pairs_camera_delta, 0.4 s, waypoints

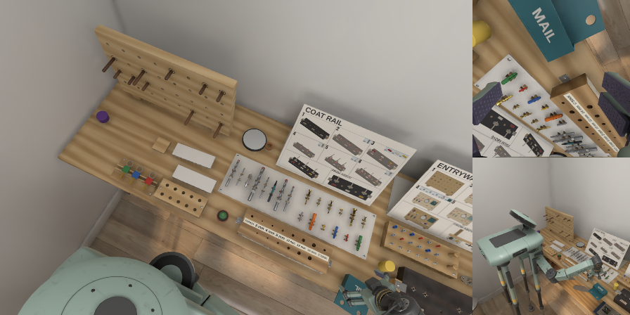R 407 409 917, -5 10 99, -89 45 -9, 118. Base. Camera 1100, 7 -40 -92

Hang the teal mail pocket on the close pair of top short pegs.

position x=+9 y=+34 z=+13 rotation rx=+7.7 ry=+6.5 rz=+24.7 grip=+2
